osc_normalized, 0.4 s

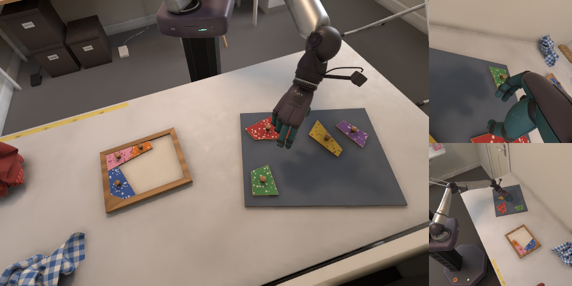R 591 415 74, 8 -2 -100, 90 -42 8, 42, tips 15 18 124, 23 75 125, 6 75 125, -10 40 66, -21 39 60. Camera 982 320 614, -53 -17 -83, -17 98 -9

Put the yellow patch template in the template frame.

[-0.166, 0.444, -0.012, 0.002, 0.025, 0.180, 0.14, 0.000, 0.000, 0.000, 0.000, 0.000, 0.000, 0.000, 0.000, 0.000, 0.000, 0.000, 0.000, 0.000, 0.000, 0.000]
